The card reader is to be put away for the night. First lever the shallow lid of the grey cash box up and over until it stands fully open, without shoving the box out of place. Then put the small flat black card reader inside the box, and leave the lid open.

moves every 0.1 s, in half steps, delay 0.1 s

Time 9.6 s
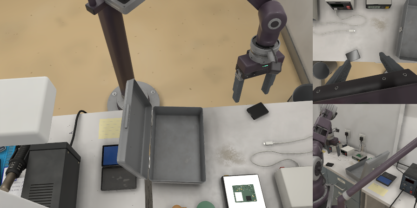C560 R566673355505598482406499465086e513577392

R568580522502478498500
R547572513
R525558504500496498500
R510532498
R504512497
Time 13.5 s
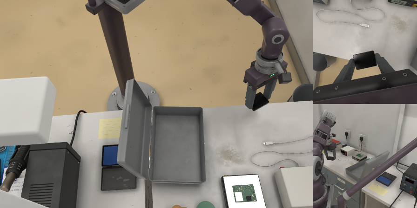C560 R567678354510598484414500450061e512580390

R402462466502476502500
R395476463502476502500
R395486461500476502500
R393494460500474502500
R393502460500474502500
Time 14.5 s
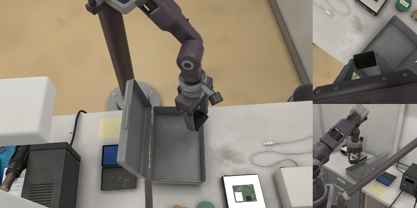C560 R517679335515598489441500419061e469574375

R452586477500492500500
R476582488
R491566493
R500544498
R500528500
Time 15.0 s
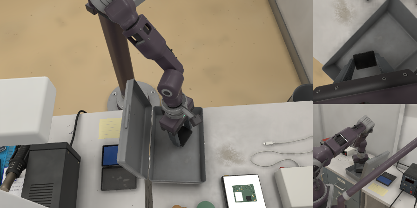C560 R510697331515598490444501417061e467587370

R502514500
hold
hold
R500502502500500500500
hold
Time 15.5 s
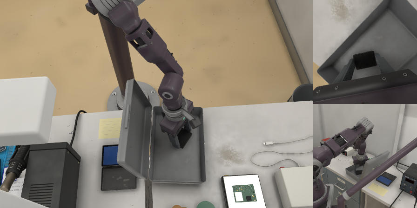C560 R510699331515598490444500417061e468588370

hold
R502502500500500500518
hold
hold
hold
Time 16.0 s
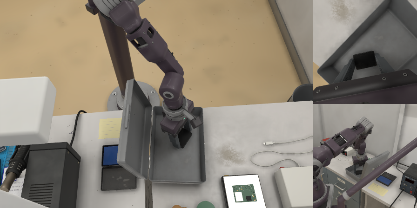C560 R510699331515598489444500417061e469588370

hold
hold
R498486500
R498464500
R500436500
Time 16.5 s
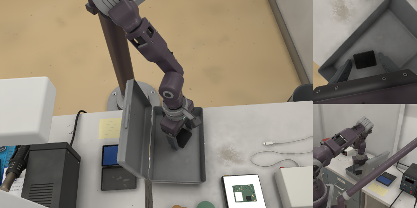C560 R510696331515598489444499417079e468586371

R500412502
R507400503
R514394502502500500500
R529396502
R543406502e504472514
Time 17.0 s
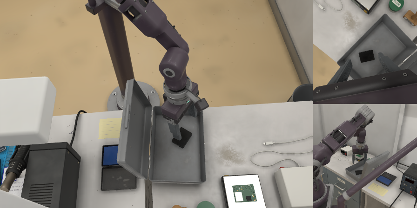C560 R513672332515598489443500418079e465571376

R553424502e511488506
R546446499e516498502
R534468499
hold
hold
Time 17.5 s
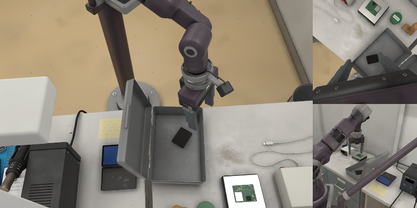C560 R522659332515598490444500417079e468570377

hold
R500500500
hold
hold
hold
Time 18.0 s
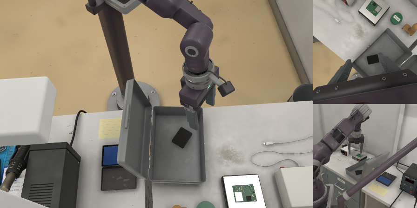C560 R522659332515598490443500417079e468570377

hold
hold
hold
hold
hold
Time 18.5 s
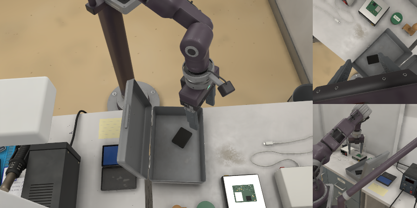C560 R522659332515598490443500417079e468570377

done
